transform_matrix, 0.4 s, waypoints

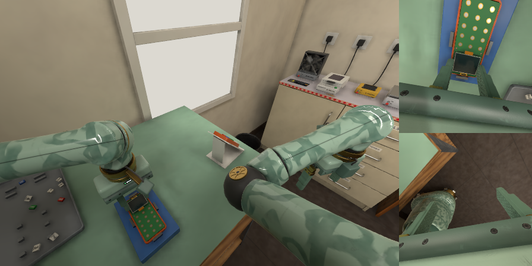R 402 -424 47, 0 0 -100, 2 -100 0, 110. L 457 101 49, -2 -1 -100, -48 88 0, 43. Base. Camera 204 -18 462, 75 -17 -63, -21 -98 0
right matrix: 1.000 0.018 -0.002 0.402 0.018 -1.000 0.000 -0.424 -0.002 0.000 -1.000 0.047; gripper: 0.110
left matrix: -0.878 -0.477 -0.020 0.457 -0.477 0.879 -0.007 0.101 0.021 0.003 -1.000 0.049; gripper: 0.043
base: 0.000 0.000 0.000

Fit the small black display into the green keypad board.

left matrix: -0.879 -0.476 -0.019 0.458 -0.476 0.879 -0.007 0.102 0.020 0.003 -1.000 0.046; gripper: 0.033
